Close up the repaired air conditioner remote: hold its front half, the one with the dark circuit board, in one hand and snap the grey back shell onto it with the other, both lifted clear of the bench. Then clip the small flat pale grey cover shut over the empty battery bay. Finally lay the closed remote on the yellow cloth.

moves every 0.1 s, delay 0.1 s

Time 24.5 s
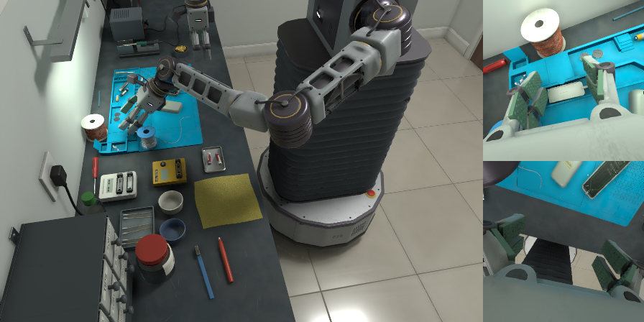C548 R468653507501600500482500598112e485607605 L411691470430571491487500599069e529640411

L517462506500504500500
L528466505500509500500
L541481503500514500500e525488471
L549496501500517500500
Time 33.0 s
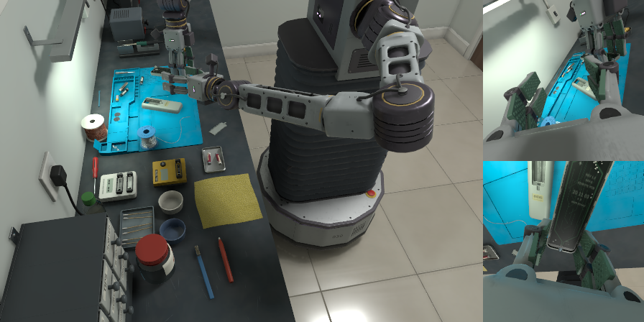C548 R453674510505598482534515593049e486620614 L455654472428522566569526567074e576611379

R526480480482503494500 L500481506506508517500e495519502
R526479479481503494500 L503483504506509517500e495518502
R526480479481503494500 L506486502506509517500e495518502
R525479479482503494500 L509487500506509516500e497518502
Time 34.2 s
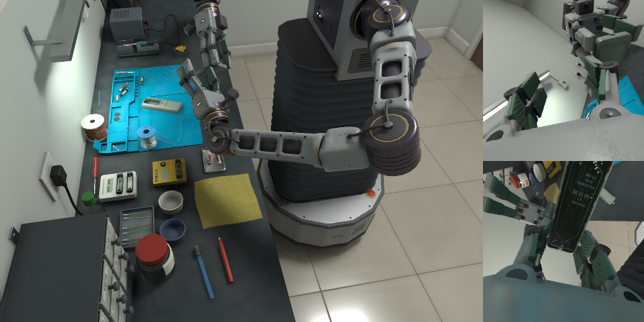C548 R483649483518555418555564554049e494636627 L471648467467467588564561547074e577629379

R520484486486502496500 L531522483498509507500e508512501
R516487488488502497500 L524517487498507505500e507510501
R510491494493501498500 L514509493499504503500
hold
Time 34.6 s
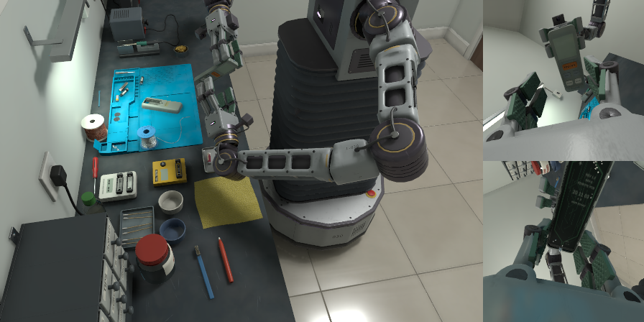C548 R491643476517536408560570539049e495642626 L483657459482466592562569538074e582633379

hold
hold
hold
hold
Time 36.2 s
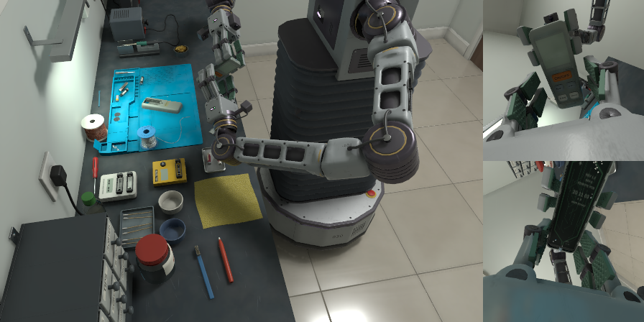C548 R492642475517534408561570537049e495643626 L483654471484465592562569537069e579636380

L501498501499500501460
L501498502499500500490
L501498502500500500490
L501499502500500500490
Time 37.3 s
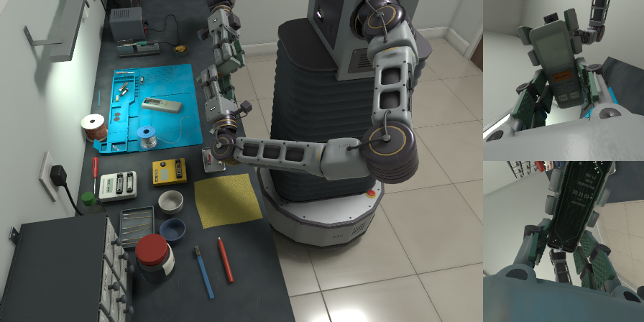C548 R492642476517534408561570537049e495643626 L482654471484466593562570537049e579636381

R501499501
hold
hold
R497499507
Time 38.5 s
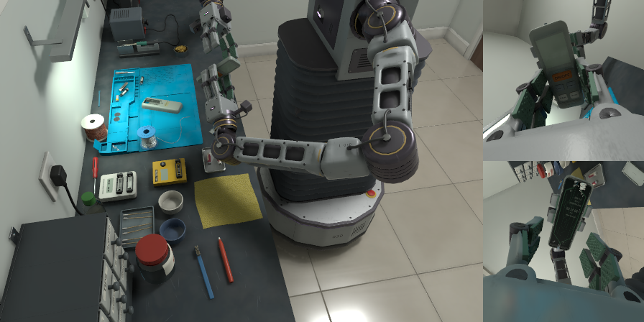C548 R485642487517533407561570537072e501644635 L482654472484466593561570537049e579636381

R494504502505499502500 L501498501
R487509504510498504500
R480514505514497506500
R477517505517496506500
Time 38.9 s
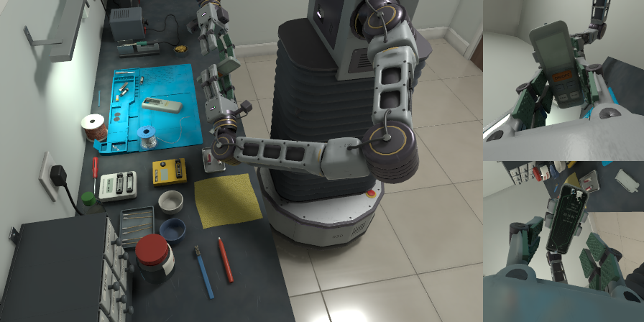C548 R483644487517540410559569542072e499642633 L483654471484466593562570537049e579636381

R475517506518496506500
R475518506519496507500e484479479
R474518507519496507500e485479478
R474517506518496507500e486481476
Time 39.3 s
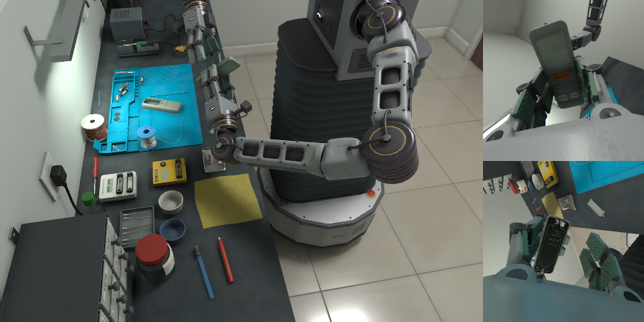C548 R472652489518563424550561562072e493635626 L482654471484466593562570537049e579636381

R474517507518496507500
R475518507519496507500
R475517507518496507500
R475517506518496507500
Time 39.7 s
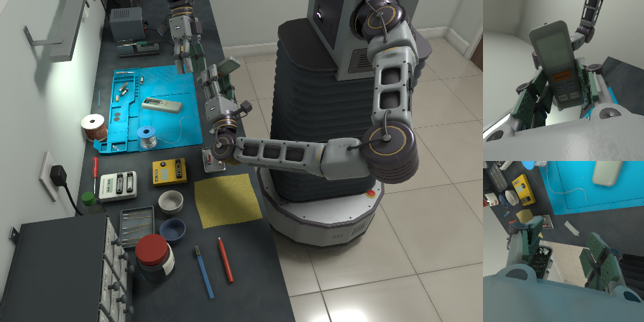C548 R461661491516582445540546579072e488628616 L482654471484466593562570537049e579636381

R474517507518496507500
R474517507519496507500
R474518507518496507500
R473519506518496507500
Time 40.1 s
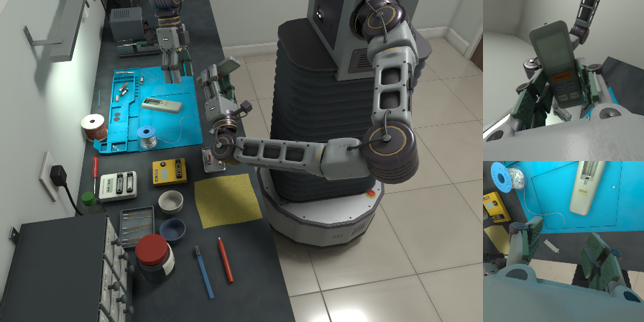C548 R450669494510594469531527591072e484622604 L482654471484466593562570537049e579636380

R471524506518496507500
R469528505517496507500
R474529502512498506500
R481525500506499504500
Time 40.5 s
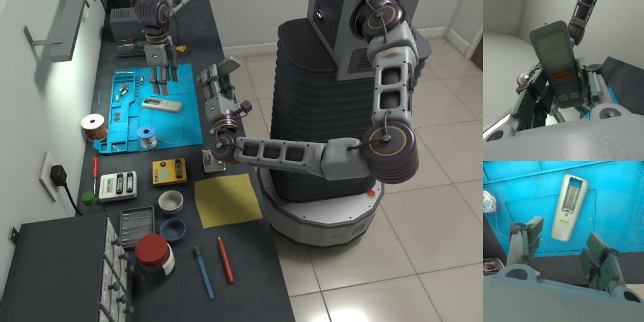C548 R437679496503600494524505597072e483619588 L482654471484466593561570537049e579636380

R490515500
R497505501
hold
hold
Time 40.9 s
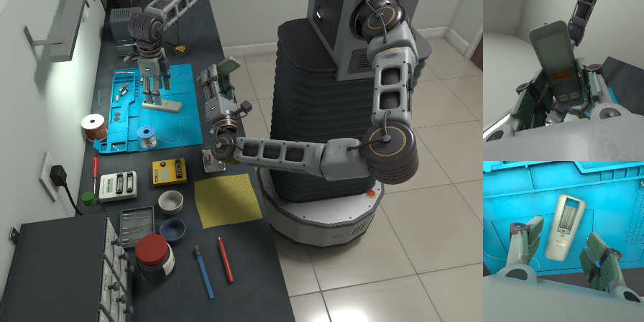C548 R432686496500600500522500597072e484621582 L482654471484466593562570537049e579636380

R501499501
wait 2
R501499501
hold
R501499501
hold
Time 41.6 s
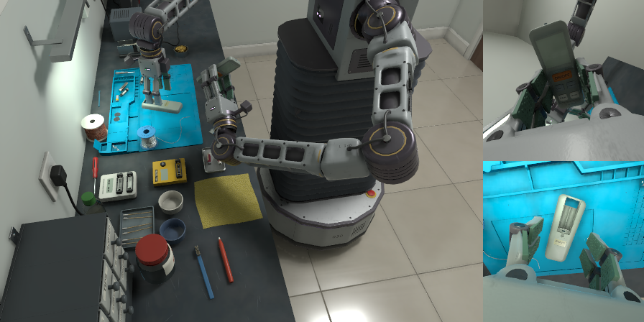C548 R432687496500600500523500597072e484621582 L482654471484466593562570537049e579636380

hold
R500509501
R500518501
R500523501
R500518500
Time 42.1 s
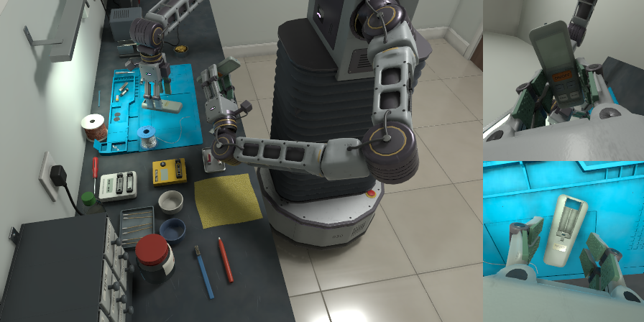C548 R431692496500600500523500597072e484623582 L482654471484466593562570537049e579636380

R501511501
hold
hold
R501498501500500500460
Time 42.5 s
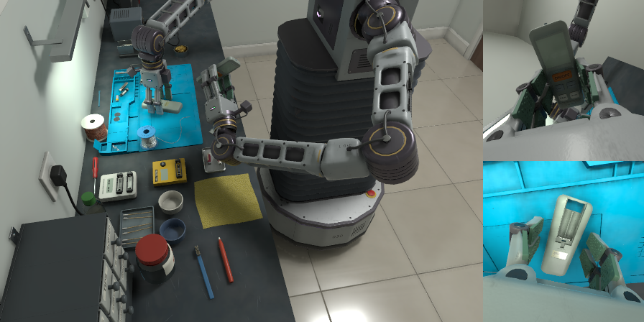C548 R431696496500600500523500597072e484625581 L482654471484466593562570537049e579636380

R501498501500500500460
R501498501500500500460
R501498501500500500460
R501498501500500500490
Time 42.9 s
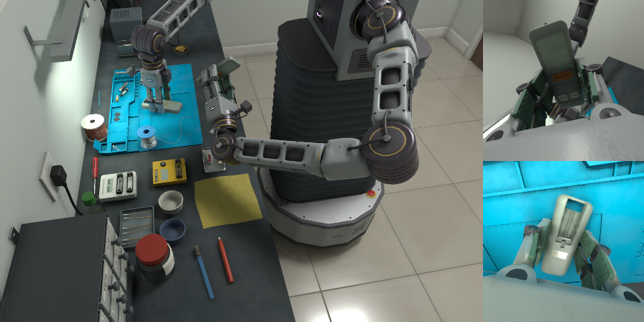C548 R431696496500600500523500597049e484625581 L482654471484466593562570537049e579636380

R501498501500500500490
R501498501500500500490
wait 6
R501498501
hold
hold
R502485501499500500500
R503470501498500500500
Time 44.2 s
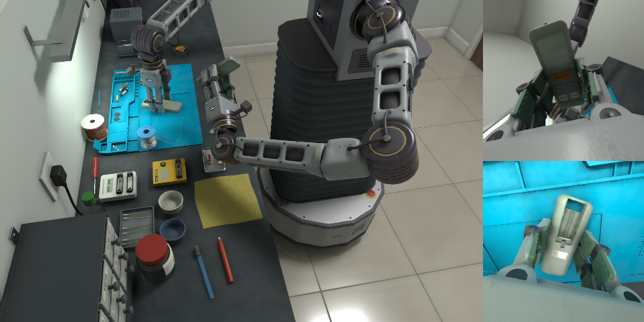C548 R431696495500600500523500597049e484625581 L482654471484466593562570537049e579636380

R509457501494501498500
R516455501490502496500
R521458500486503494500
R525465499483504493500
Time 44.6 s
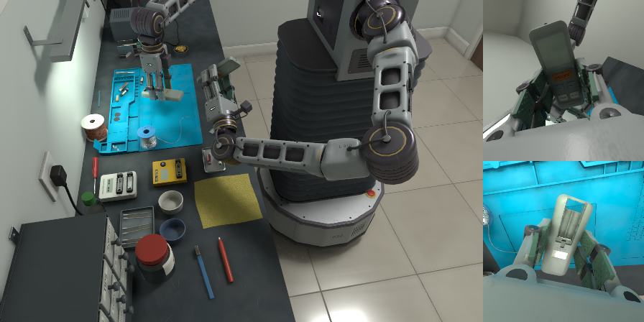C548 R435681495502600492524507597049e483620588 L483654471484466593561570537049e579636380

R527473499482504492500
R527478499482504492500
R527480499481504492500
R527481499481504492500
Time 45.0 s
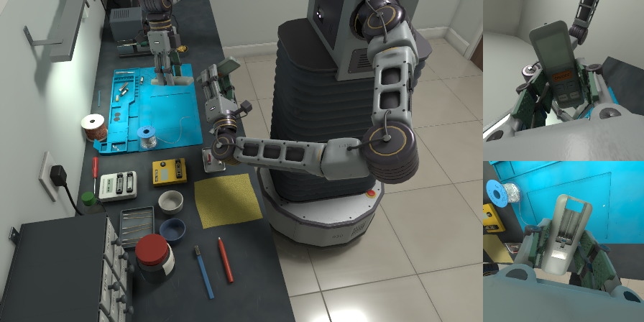C548 R445669494510594468531528591049e484622603 L482654471484466593562570537049e579636380

R527481499481504492500
R527482499482504493500
R527481500481504493500
R526481500481504493500
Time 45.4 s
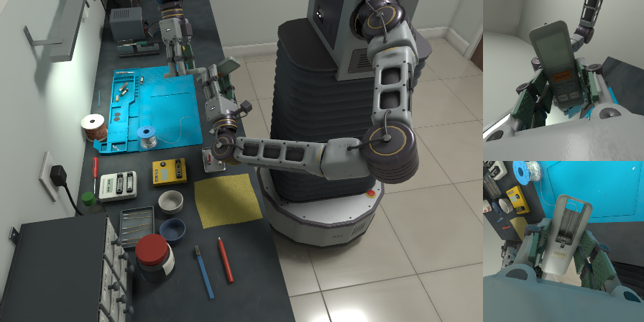C548 R456662494516581444540547579049e488629617 L482654471484466593562570537049e579636380

R526481500481504492500
R526481499482504492500
R526481499482504493500e515516521
R527481497482504493500e516516521
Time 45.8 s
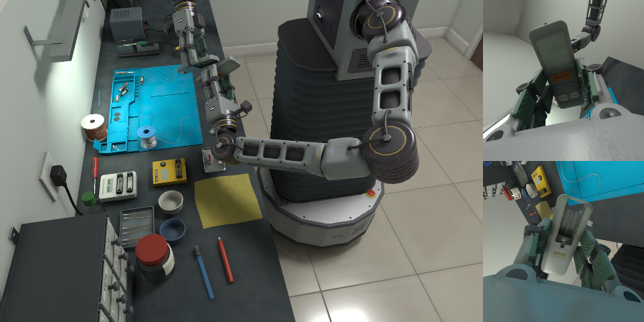C548 R466654493519562424551561561049e494637628 L483654471484466593562570537049e579636380

R527484492482504494500
R526488485483503494500
R521495478488502496500
R514502476494501498500
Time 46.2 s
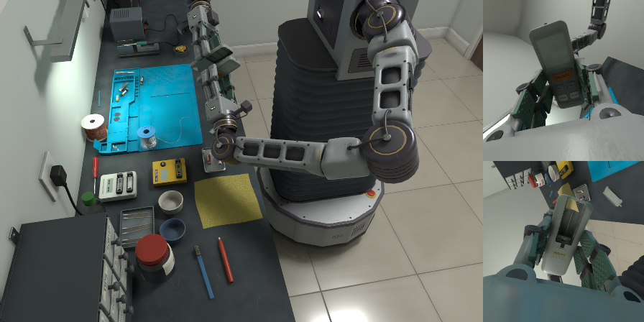C548 R477648489519539410559569542049e500644634 L483654472484466593561570537049e579636381

R508503483498500499500
hold
hold
hold
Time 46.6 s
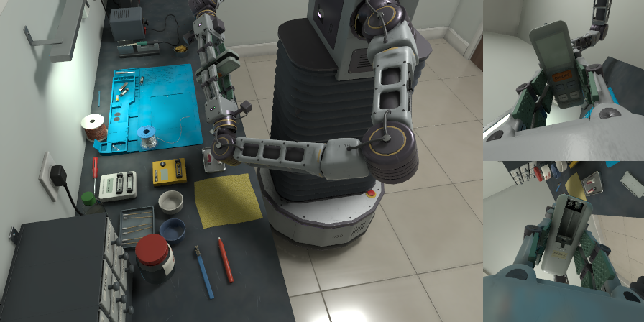C548 R481649482519533408561569538049e499647630 L482654471484466593562570537049e579636381

hold
R502500496
R503502492
R503503490499500500500
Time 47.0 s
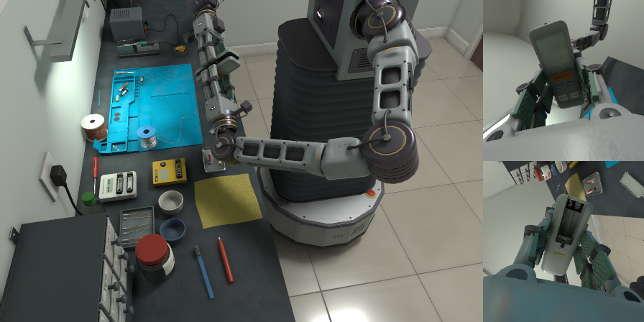C548 R481649482519534408561569538049e499647630 L482654471484466593561570537049e579636381

R503503491
R502501495
R502499498
hold
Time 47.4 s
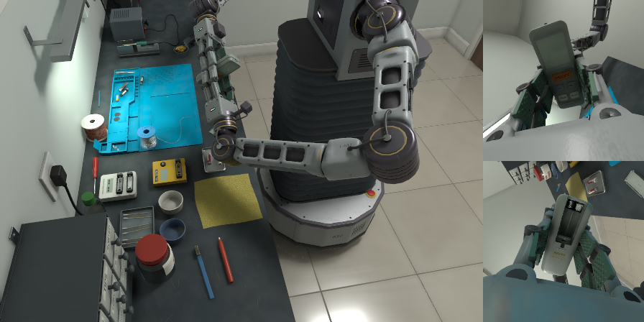C548 R481650478519533407561570537049e498648627 L482654471484466593562570537049e579636380

hold
R503500497 L500497506
R503501495 L500496508
R504501493 L500495510
R505501491 L500494512
R505502490 L500493515
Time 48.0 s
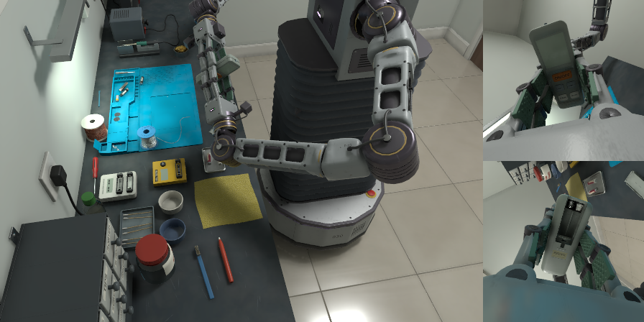C548 R481650478519533408561570537049e498648627 L482654471483466593562570537049e579636381

R506502489 L500492516
hold
hold
R506501493 L501494513
R505500497 L502495509
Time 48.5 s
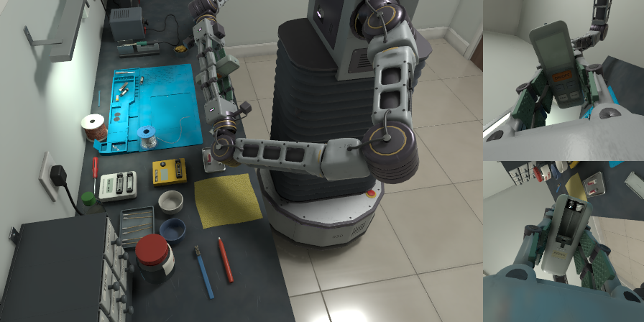C548 R481650478518533408561570537049e498648626 L482654471483466593562570537049e579636381

R504498500 L502497504
R502497503 L502498500
R501497504
L501499499
hold
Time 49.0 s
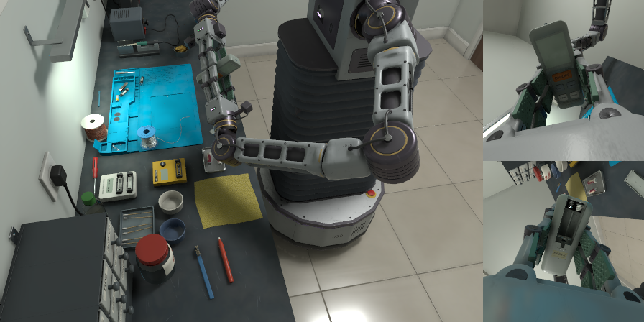C548 R482650478518533408561570537049e498648627 L483654471484466593562570536049e579636380

hold
R501497503500499500523
hold
hold
hold
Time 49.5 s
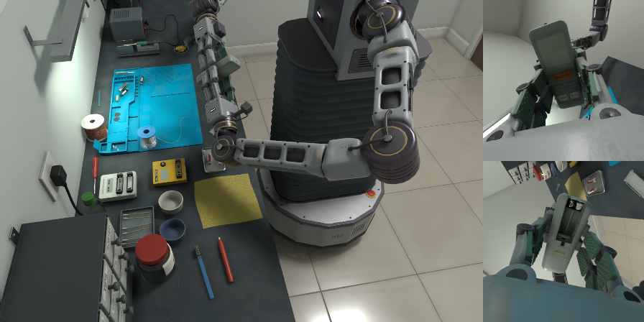C548 R482650479519534408561570538071e498648627 L483654470484466593562570537049e579636380

hold
hold
R500497506
R498494516
R496491528
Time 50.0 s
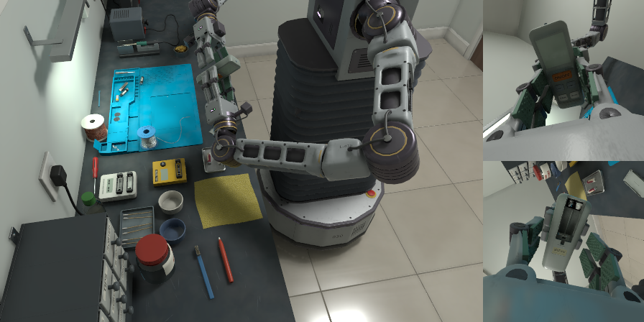C548 R481649480519533408561569538072e498648628 L483654470484466593562570537049e579636380

R496489538
R497490545e519493534 L501498500498500500500
R499493548e523492536 L502498497494500499500
R500495549 L503497493489500498500
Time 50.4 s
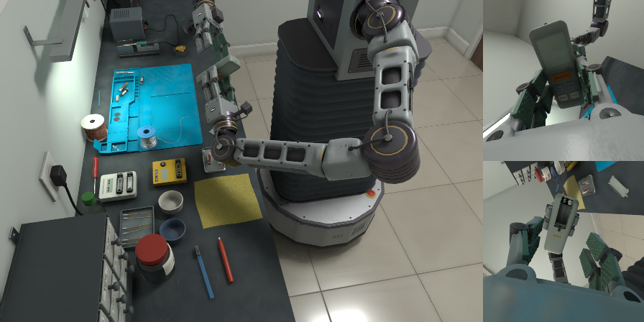C548 R480646496519533408561570538072e504646639 L483654470484468593562570535049e579636380

R501497549500500500500 L504497490484500498500
R502498550 L504497489482501497500
R502498550 L503497488481500497500
R502499544 L503498489481500497500
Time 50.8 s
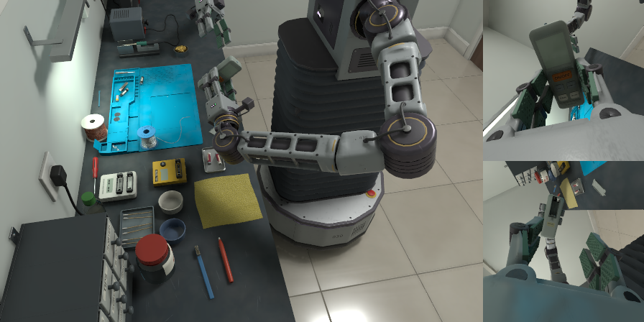C548 R480645517518533408561570537072e517642655 L484654466484490598565574518049e584629378

R501499535 L503499488481500497500
R501499523 L504499488481501497500
R501498510 L504499489482501497500
L503500489482500497500
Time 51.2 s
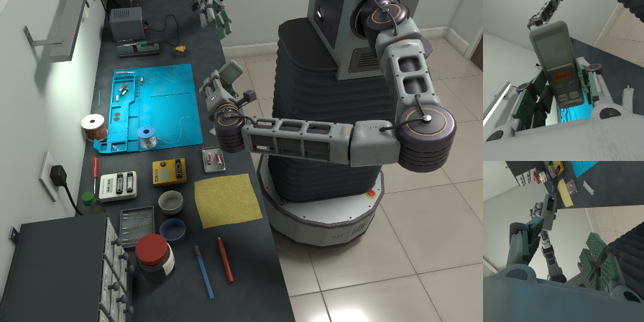C548 R480645530519533408561570537072e527637664 L485654461484518597568574497049e589623377

L503501489482500497500
R501499501 L504502490481500497500
L504502490481501497500
L503503491481501497500
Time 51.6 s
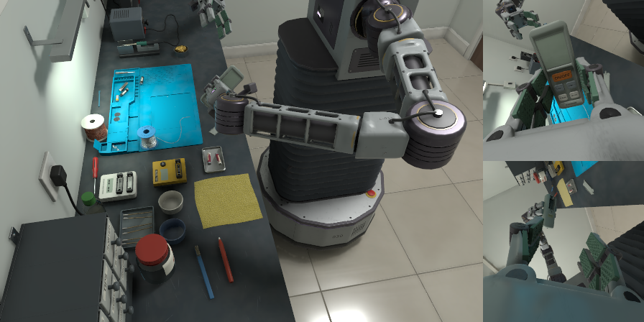C548 R480645529519533408561570538072e527637664 L486655456485541590570568480049e591620377

L503504492481500497500
L503505492481500497500
L503506492481500497500
L503507493481501496500
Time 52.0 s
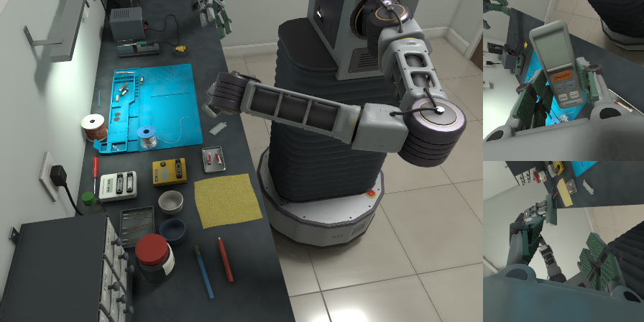C548 R480645530519533408561570538072e527637664 L487658452488567573573556461049e590618377

L503509494481501497500
L503510494481500497500
L503511495481500497500
L502512496482500497500e481498502
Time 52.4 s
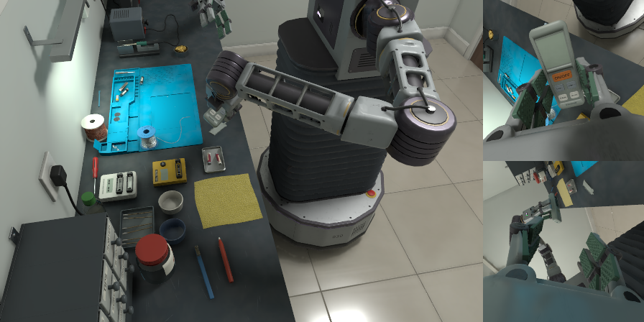C548 R480645530519533408561570538072e527637664 L487662449492585552575539447049e585618377

L502514496482500497500
L502514496481500497500
L503516497481501497500
L502519496481501497500
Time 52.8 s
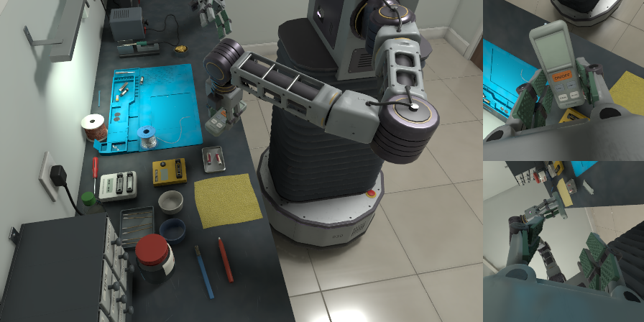C548 R480645530519533408561570538072e527637664 L488669447496596527576521439049e578618378

L502524496481500497500
L502528497484500497500
L502530498490500498500
L501523499495500499500
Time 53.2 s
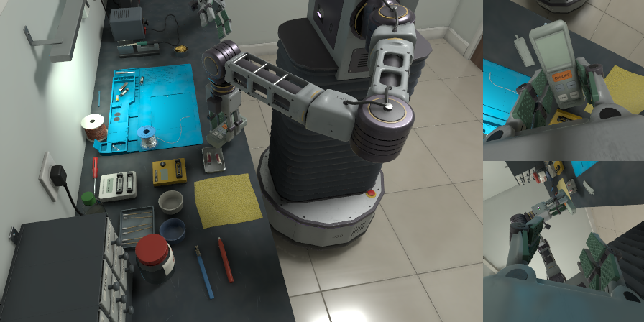C548 R480645530519533408561570538072e527637664 L488680445500600503576502435049e569619380

L502511500498500500500
L501500500
hold
hold
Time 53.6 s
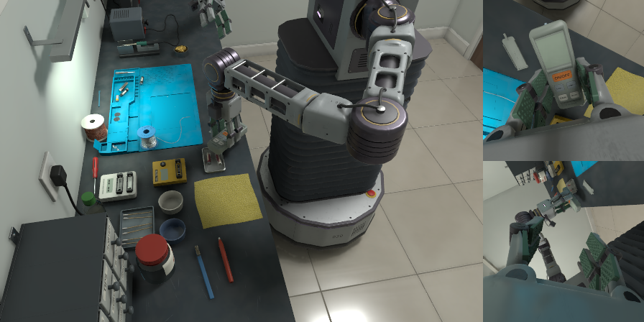C548 R480645530519533408561570538072e527637664 L488685445501600500576500435049e567621381

hold
hold
R500499500
hold
R501499500
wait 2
R501499500 L500500513e490499503
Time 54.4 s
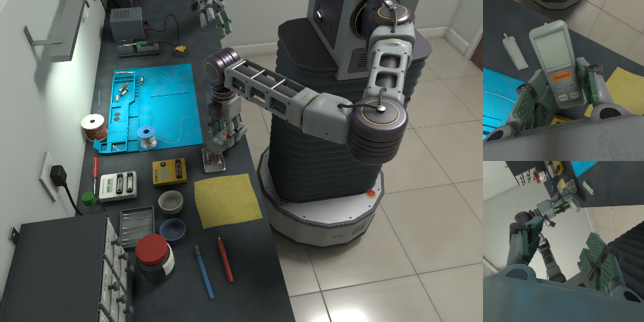C548 R480645530519533408561570538072e527637664 L488684445501600500576500435049e567621381

L498502526e478499508
Re498499499 L497503537e470503512
L497503542
L497503544
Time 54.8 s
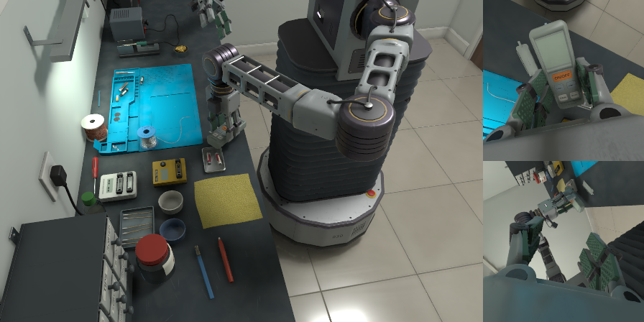C548 R480645529519533408561570538072e527637664 L487686454501600500576500435049e560621384

L497505542
L498509534
L499512524
L500508511
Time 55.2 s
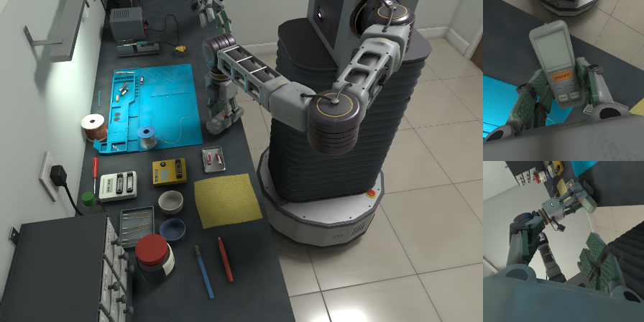C548 R480645530519533408561570538072e527636664 L486688470501600500576500435049e547625391

hold
L501498500
hold
L501499500500500499500
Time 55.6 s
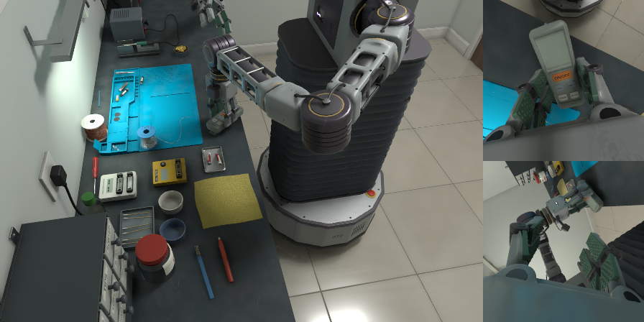C548 R480645530519533408561570538072e527636664 L486691474500600501576500436049e545626392

L500501500
L500503500
L501504500
L501503499
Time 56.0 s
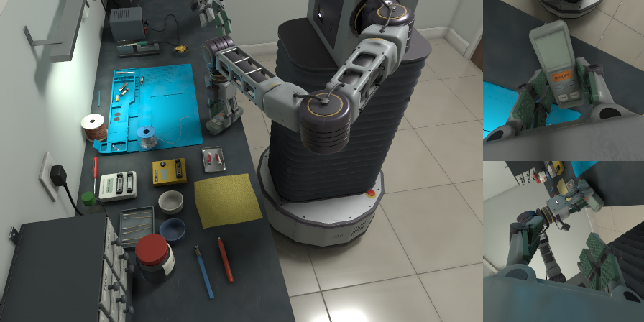C548 R480645530519533408561570538072e527636664 L486692474502600501576499436049e545626393

L501504499
L501507499
L501509499
L501512499
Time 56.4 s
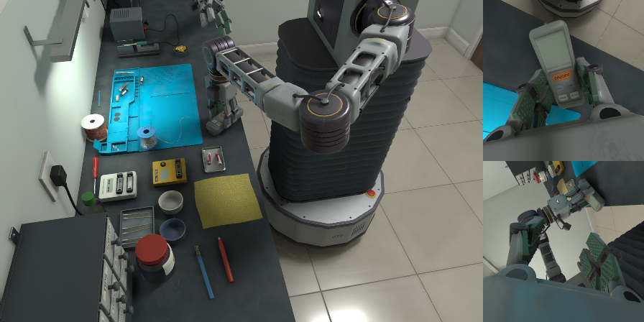C548 R480645530519533408561570537072e527636664 L486692474501600500576499436049e544626393

L501514498502500500500
L501517498
L501515498502500499500
L501517498
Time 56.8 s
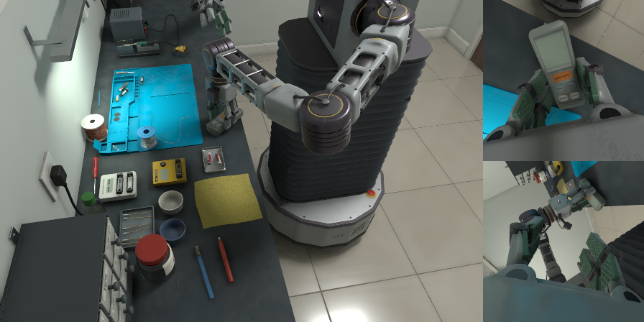C548 R480645530519533408561570537072e527636664 L486694474501600501577500436049e545627393

hold
hold
L501512498
L501506499500500500500
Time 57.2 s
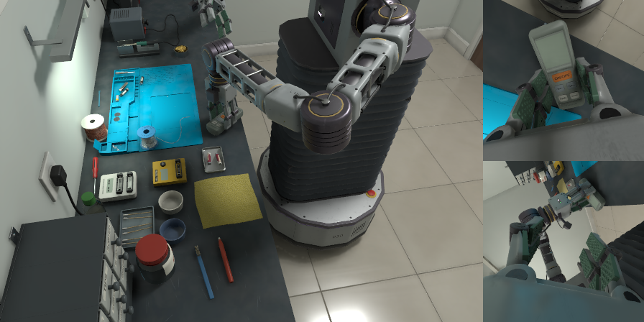C548 R480645530519533408561570537072e527636664 L485694474502600501576499436049e545627393

L502496499
L502487497
L503478489500500501500
L504475479
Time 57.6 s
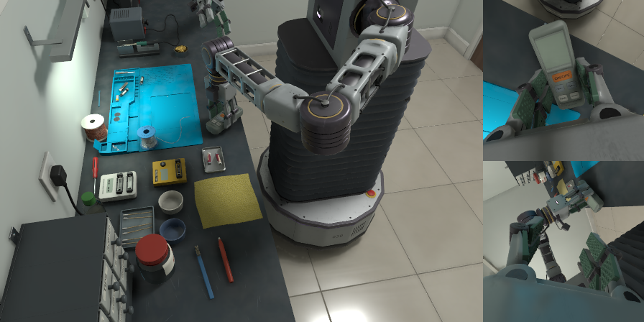C548 R479645530519533408561570538072e527636664 L485691473502600501576499435049e545627392

L505481468e522487485
L505488461
L504491457
L504491458
